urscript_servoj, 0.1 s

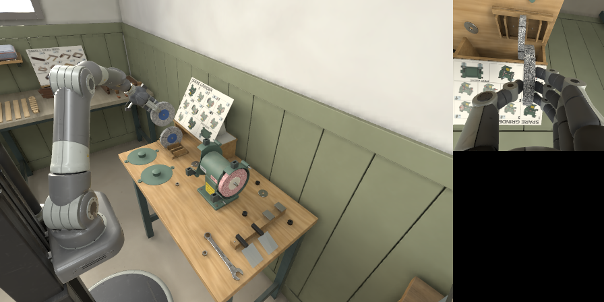R joints -55 30 4 82 -62 58 -26, 568 535 291, 67 7 -74, -8 100 1, 14, tips 0 -20 175, 30 17 178, 0 17 178, -30 17 178. Torso joints 760. Base. Camera 125 -645 882, 52 62 -58, 79 -61 5
servoj([-0.9675, 0.5309, 0.0621, 1.4288, -1.0894, 1.0103, -0.4550])
rq_move(232)
set_thumb([0.000, -0.020, 0.175])
set_index([0.030, 0.017, 0.178])
set_middle([0.000, 0.017, 0.178])
set_ring([-0.030, 0.017, 0.178])
set_torso([0.760])
set_base([0.000, 0.000, 0.0000])

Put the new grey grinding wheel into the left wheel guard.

servoj([-0.9582, 0.4114, 0.0252, 1.6307, -1.1550, 0.8969, -0.3401])
rq_move(255)
set_thumb([0.000, 0.008, 0.162])
set_index([0.030, 0.002, 0.172])
set_middle([0.000, 0.002, 0.172])
set_ring([-0.030, 0.003, 0.172])
set_base([0.000, 0.000, 0.0001])
